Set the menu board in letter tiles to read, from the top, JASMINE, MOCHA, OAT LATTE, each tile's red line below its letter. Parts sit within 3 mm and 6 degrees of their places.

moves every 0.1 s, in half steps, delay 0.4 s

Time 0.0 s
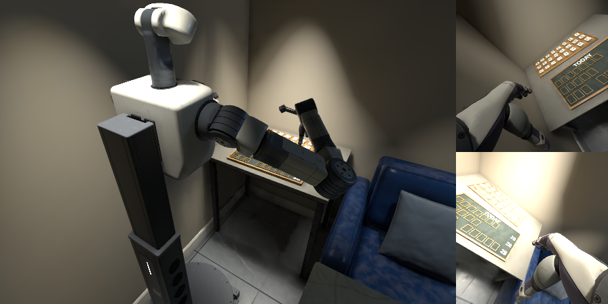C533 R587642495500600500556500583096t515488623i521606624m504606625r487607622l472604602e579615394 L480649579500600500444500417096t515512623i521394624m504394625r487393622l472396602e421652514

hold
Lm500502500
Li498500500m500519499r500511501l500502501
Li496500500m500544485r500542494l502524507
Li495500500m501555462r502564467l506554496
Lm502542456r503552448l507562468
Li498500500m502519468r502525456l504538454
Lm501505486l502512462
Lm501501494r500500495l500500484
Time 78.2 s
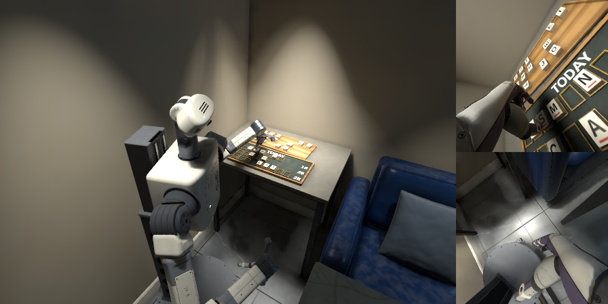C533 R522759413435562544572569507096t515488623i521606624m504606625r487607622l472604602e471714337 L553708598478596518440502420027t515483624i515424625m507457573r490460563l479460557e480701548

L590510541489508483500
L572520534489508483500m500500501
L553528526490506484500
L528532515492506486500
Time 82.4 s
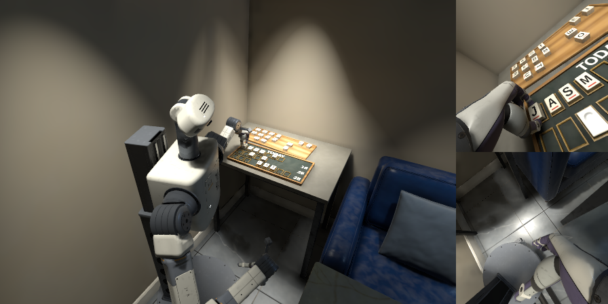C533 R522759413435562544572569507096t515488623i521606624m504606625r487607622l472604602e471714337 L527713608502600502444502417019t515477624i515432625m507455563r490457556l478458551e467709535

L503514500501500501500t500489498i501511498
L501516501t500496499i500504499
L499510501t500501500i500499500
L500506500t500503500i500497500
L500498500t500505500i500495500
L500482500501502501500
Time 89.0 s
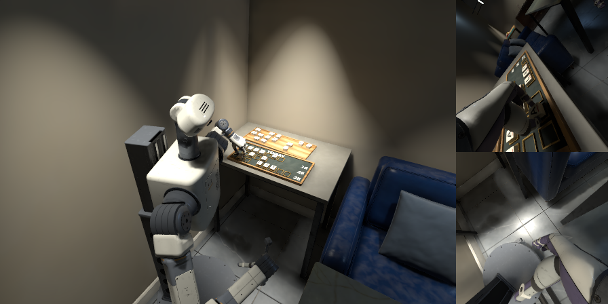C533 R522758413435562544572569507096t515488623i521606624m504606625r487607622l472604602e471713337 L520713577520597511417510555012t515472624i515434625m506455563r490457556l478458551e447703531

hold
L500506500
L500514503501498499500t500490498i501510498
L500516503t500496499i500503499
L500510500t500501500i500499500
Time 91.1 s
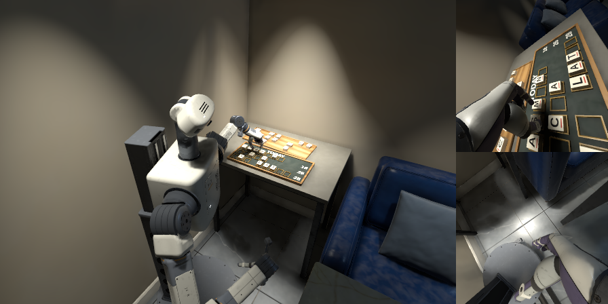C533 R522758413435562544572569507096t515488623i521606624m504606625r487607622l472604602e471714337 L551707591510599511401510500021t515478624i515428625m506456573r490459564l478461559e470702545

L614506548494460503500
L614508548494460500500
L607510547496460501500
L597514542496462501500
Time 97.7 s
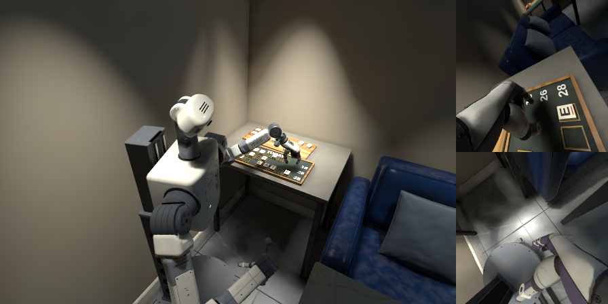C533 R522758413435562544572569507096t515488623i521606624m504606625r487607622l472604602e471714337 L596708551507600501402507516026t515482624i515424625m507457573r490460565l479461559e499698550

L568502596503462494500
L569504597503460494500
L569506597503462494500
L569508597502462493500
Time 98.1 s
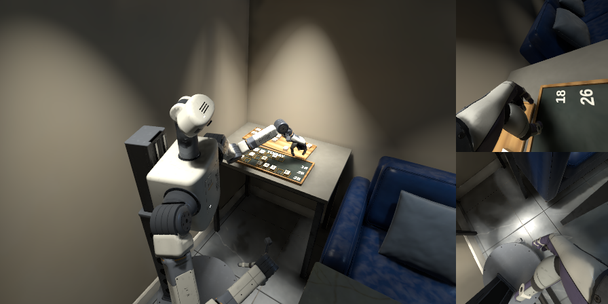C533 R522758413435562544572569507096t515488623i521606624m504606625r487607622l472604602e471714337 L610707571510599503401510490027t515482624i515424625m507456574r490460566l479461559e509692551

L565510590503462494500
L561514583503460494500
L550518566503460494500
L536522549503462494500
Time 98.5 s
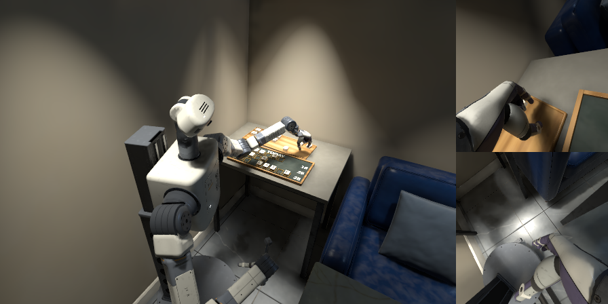C533 R522758413435562544572569507096t515488623i521606624m504606625r487607622l472604602e471714337 L623708591512599506408513464027t515482624i515424625m507456574r490460566l479461559e524684551

L522526526503468494500
L508524509503476497500
L503516500501488499500
hold
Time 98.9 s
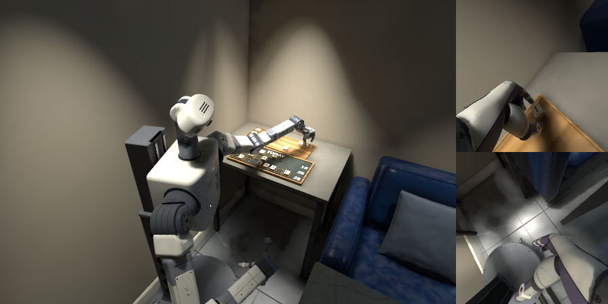C533 R522759413435562544572569507096t515488623i521606624m504606625r487607622l472604602e471714337 L634711607513599510421516441027t515482624i515424625m507456574r490460566l479461559e539673546

hold
hold
hold
L499512499
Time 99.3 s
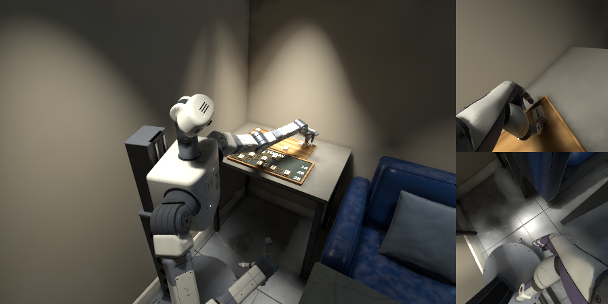C533 R522758413435562544572569507096t515488623i521606624m504606625r487607622l472604602e471714337 L636715609513598513431518430027t515482624i515424625m507456574r490460566l479461559e542672543

L497522497501498499500t500496500i500504500
L499524499
L500512500i500504500
L500504500t500497500i500504500
Lt500497500i500504500
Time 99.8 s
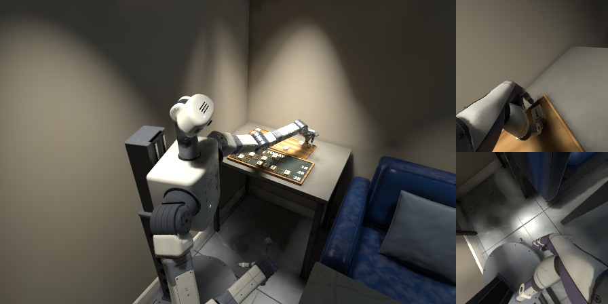C533 R522758413435562544572569507096t515488623i521606624m504606625r487607622l472604602e471714337 L636717609513598513431519430026t515481624i515425625m507456574r490460566l479461559e542673543

Lt500500501i500501500
L500498500500502500500t500494499i500506499m500500499r500500499l500500499
L500480500500506500500t501489498i501511497m500500497r500500497l500500497
L499460499500510500500t501487497i502513497l501500497
L487452487500514500500t501486497i502514497m500500497r500500497
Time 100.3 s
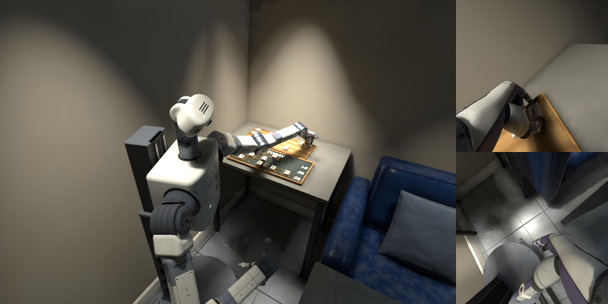C533 R522758413435562544572569507096t515488623i521606624m504606625r487607622l472604602e471714337 L636718609514598514431519430020t515478624i515429625m507456574r490460566l479461559e541674543

L474464470500516500500m500500497r500500497l501499498
L457478453500518500500m500500497l500500498
L444484440500518500500m500500497r500500497l500500498
L433488425499520501500m500500497r500500497l500500498
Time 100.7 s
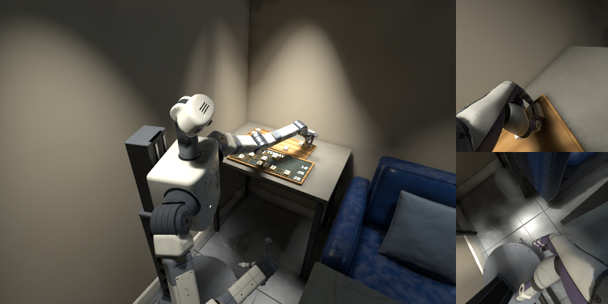C533 R522759413435562544572570507096t515488623i521606624m504606625r487607622l472604602e471714337 L636713609514598513428519433018t515477624i516430625m507456571r490460563l479461557e539675545

L429490418499520501500
L428494417499518501500m500500497r500499498l500499498e418554502
L428498417499518501500
L428502417499518501500
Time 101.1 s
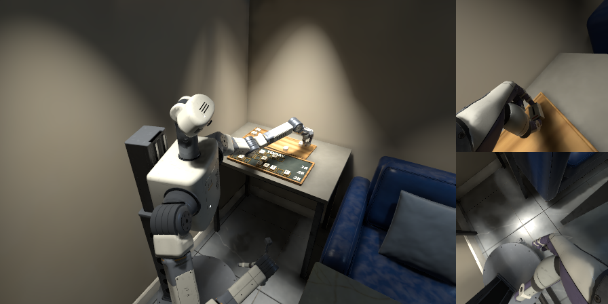C533 R522758413435562544572569507096t515488623i521606624m504606625r487607622l472604602e471714337 L627709598516598512420520443018t515477624i516431625m507456568r490460560l479460554e522686550

L428502417499518501500m500499498r499499499l500499499
L430506423497518500500
L436510428497520500500
L450516443499518501500r500499499
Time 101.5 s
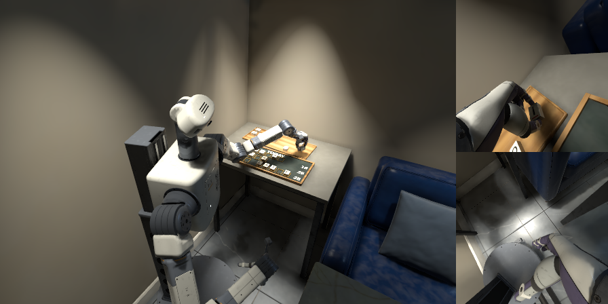C533 R522759413435562544572570507096t515488623i521606624m504606625r487607622l472604602e471714337 L612707581517598510414519454018t515477624i515431625m507456564r491459558l479459552e506696550

L464522457499518501500
L481526477499514501500
L492528491500512500500
L500518500
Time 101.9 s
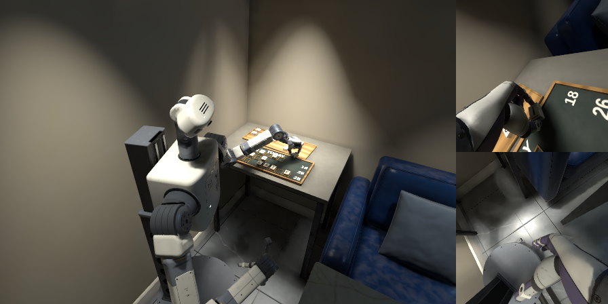C533 R522758413435562544572569507096t515488623i521606624m504606625r487607622l472604602e471714337 L599708566518598507408520465019t515477624i515431625m507455563r490459557l478458551e493703546

hold
hold
hold
hold
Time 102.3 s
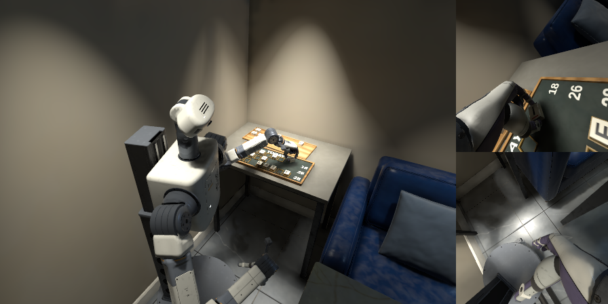C533 R522758413435562544572569507096t515488623i521606624m504606625r487607622l472604602e471714337 L596713562518598506405519474019t515477624i515431625m507455563r490458556l478458551e489704545

L501506501499500501500
L501514501497498503500t501489498i501510498r500499499
L501516501t500496499i500503499r500499500
L500512500t500501500i500499500r500501500
Lt500503500i500497500r500501500
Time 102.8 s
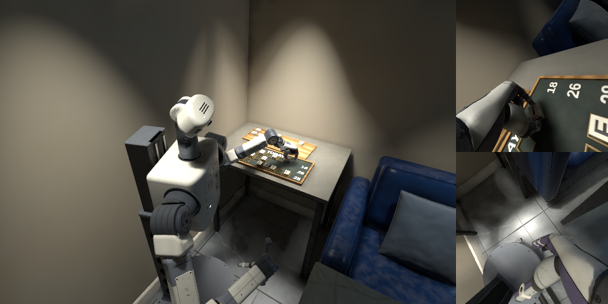C533 R522758413435562544572569507096t515488623i521606624m504606625r487607622l472604602e471714337 L596714562518598505405519474019t515477624i515431625m507455563r490458556l478458551e489704545

L499498499t500505500i500496500
L500482500498500507500t500504500
L501464501497502511500m500500502r500500502l500501501
L504464501496502515500i500498500m500501506r500501504l500501504
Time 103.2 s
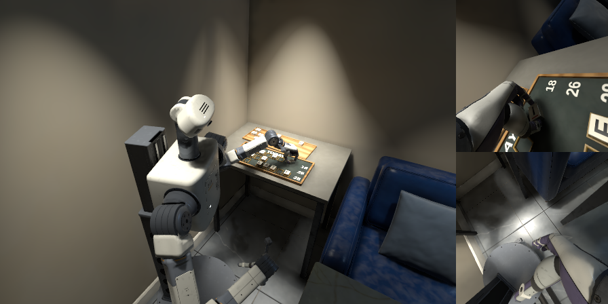C533 R522758413435562544572569507096t515488623i521606624m504606625r487607622l472604602e471714337 L596716562517598504405518473022t515478624i515428625m507455563r490458556l478458551e489705544

L504478501496502515500m500502507l500501503
L504500501496502515500m500501507r500501506l501501506
L501514501497502511500m499500506
L500516500498500507500r500500504
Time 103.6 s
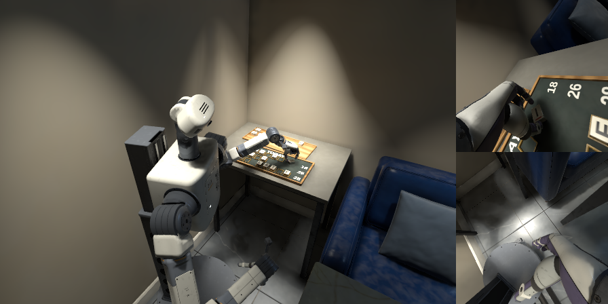C533 R522758413435562544572569507096t515488623i521606624m504606625r487607622l472604602e471714337 L596711562511599503404511474027t515482624i515425625m507455565r490459558l478459553e493701548

L500506500500500503500r500500502
Lm500500501r500500502l500501501
hold
hold
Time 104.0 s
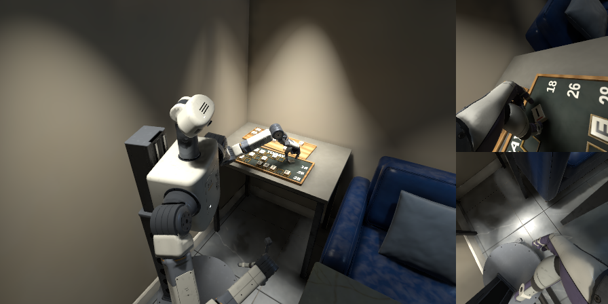C533 R522759413435562544572569507096t515488623i521606624m504606625r487607622l472604602e471714337 L596713562503600500403503474027t515482624i515424625m506457573r490460564l479460558e496698550

L500512500
L501520499t500495500i500505500
L501522499i500510500
L501512499i500504500
L500506500t500496500i500504500
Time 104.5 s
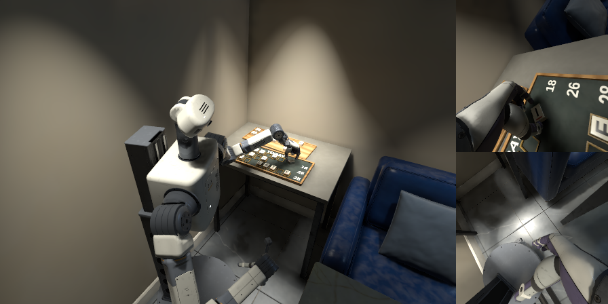C533 R522758413435562544572569507096t515488623i521606624m504606625r487607622l472604602e471714337 L596713562502600500403502474027t515482624i515424625m506457574r490460566l479461559e496698550

Lt500498500
Lt501493498i501509498m500500498r500500498l500499498
L500498500500498500500t501488497i502514496m500500497r500500497l501500497
L500478500500490500500t501487497i502514496m500500497l501499497
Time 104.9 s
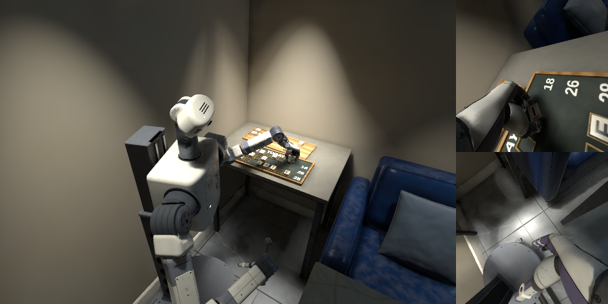C533 R522758413435562544572569507096t515488623i521606624m504606625r487607622l472604602e471714337 L596716562502600500403502474020t515478624i515429625m506457574r490460566l479461559e496699550

L497456503500482500500t501486497m500500497r500500497l501499497
L484450510501474499500m500500497r500500497
L467462521500470500500m500500497l500500498
L447478535500468500500i501513497m500500497r500500497l500500498
L434488547500468500500
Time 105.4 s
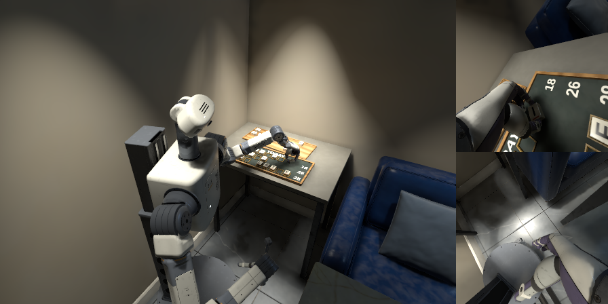C533 R522758413435562544572569507096t515488623i521606624m504606625r487607622l472604602e471714337 L596713562502600500405502470018t515478624i516432625m506457571r490460563l479461556e496699550

L421496554501466501500m500500497r500499497l500499498
L416498557501466501500
L417506555499468501500m500500497l500499498
L424512551499468501500m500499498r499499499e452512485
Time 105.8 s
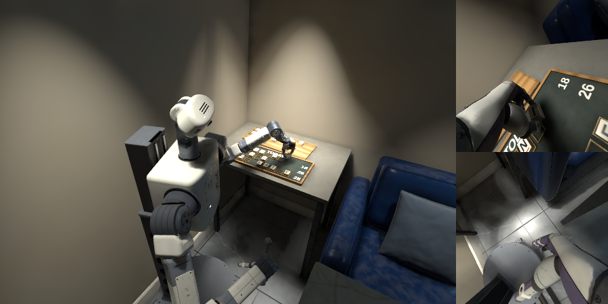C533 R522758413435562544572569507096t515488623i521606624m504606625r487607622l472604602e471714337 L587706568503600501414503449018t515477624i515431625m506456567r491460559l479460553e493700549

L440520542501468501500
L456526532501468501500
L477528517500474500500m500499499r500499499
L491526506500480500500
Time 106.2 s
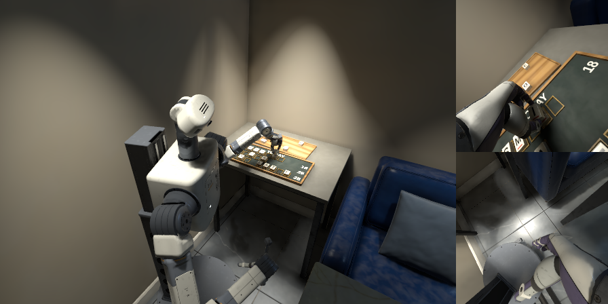C533 R522758413435562544572569507096t515488623i521606624m504606625r487607622l472604602e471714337 L570707579502600501428502430018t515477624i515432625m506456564r490459557l479459551e483703546

L500516500
L500508500501496501500
hold
hold
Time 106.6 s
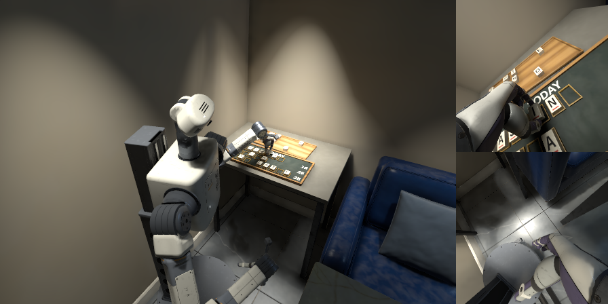C533 R522759413435562544572569507096t515488623i521606624m504606625r487607622l472604602e471713337 L564712583502600502442503418019t515477624i515432625m506455563r490458556l478459551e480706543

hold
L501508499
L501514499t501490498i501510498r500499500
L500516500t500497500i500503500
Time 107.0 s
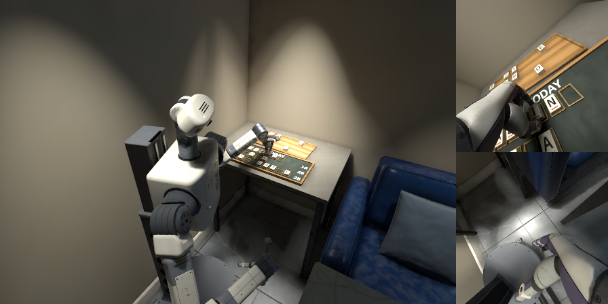C533 R522758413435562544572569507096t515488623i521606624m504606625r487607622l472604602e471714337 L564713583501600502444503417019t515477624i515432625m506455562r490458556l478459551e480706542

L500512503t500501500i500499500r500501500
Lt500503500i500497500r500501500
L500498500497500500500t500504500i500496500
L500482500497500497500
L503464503496500493500t500501500i500497500m500501503r500501502l500501501
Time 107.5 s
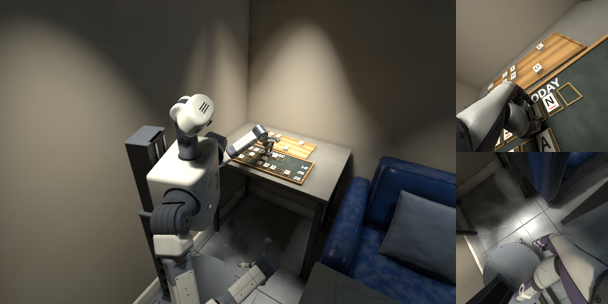C533 R522758413435562544572569507096t515488623i521606624m504606625r487607622l472604602e471714337 L564715583501600502444503417020t515478624i515431625m506455562r490457556l478459551e479707542

L517460512493500490500t500501500i500498500m500502507r500501504l500501503
L536468523492500489500i500498500m500502508l501503504
L563480536492500489500m500501507r500501506l501501505
L581486546492500489500m500500505
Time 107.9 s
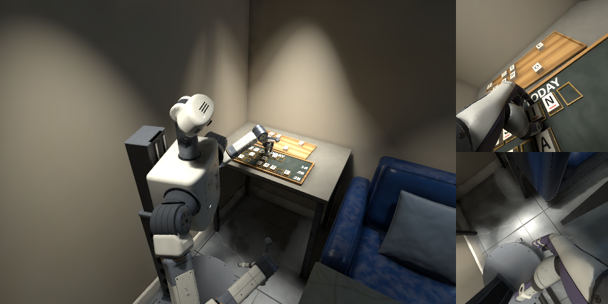C533 R522759413435562544572569507096t515488623i521606624m504606625r487607622l472604602e471714337 L564714584503600501444502417026t515482624i515427625m506455562r490458556l478459551e480706542

L595490555492500489500r500500504l500500502
L602494560493500487500r500500502l500500502
L607498561493500487500r500500502
L607502561493500487500m500500501l500500502
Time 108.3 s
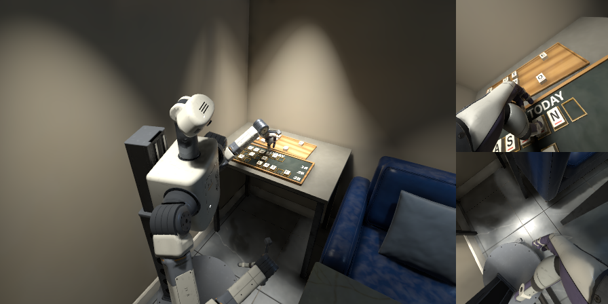C533 R522758413435562544572569507096t515488623i521606624m504606625r487607622l472604602e471714337 L573708589510599495444502417026t515482624i515425625m506457571r490460562l479461556e490703546

L608504562493500487500
L607506561492500486500
L600510559492500486500
L591512554495500486500e585422504
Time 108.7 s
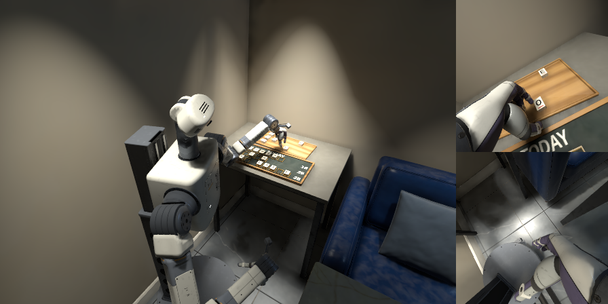C533 R522758413435562544572569507096t515488623i521606624m504606625r487607622l472604602e471714337 L591707599517598490444501417026t515482624i515424625m506457573r490460565l479461558e502697550

L574518545495500486500e575424497
L553524535495500486500
L529530519495500489500
L513528507496498493500
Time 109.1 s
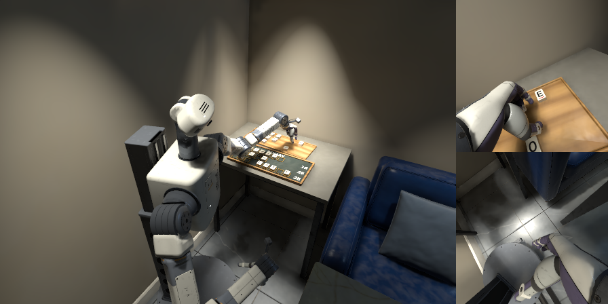C533 R522759413435562544572569507096t515488623i521606624m504606625r487607622l472604602e471714337 L615709612526595483444500417026t515482624i515424625m506457574r490460566l479461559e525679553

L503518500499498496500
hold
L500502500
hold
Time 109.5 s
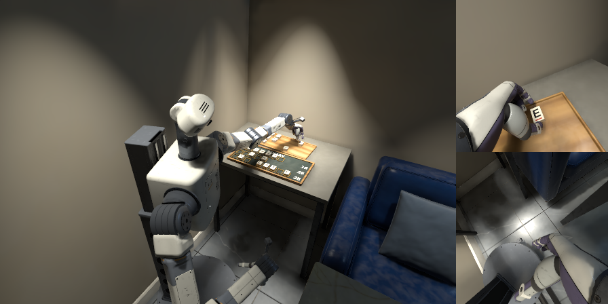C533 R522759413435562544572569507096t515488623i521606624m504606625r487607622l472604602e471713337 L624713618534592479444502417026t515482624i515424625m506457574r490460566l479461559e534669552

hold
hold
L500512500500502500500
L499520501t500495500i500505500
L500522500500502500500
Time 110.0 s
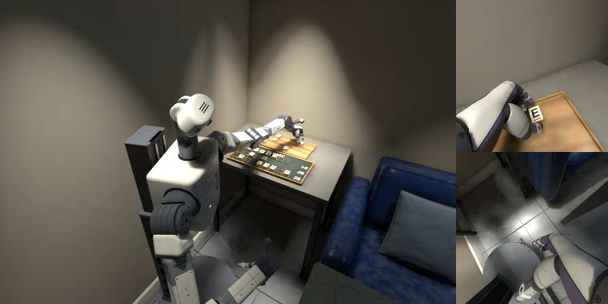C533 R522758413435562544572569507096t515488623i521606624m504606625r487607622l472604602e471713337 L624715618535591479444502417026t515482624i515424625m506457574r490460566l479461559e534670552

L501512501i500505500
Lt500496500i500505500
Lt500501500i500505500
Lt500497499
L500496500t501491498i502509497m500500497r500500498l500499498
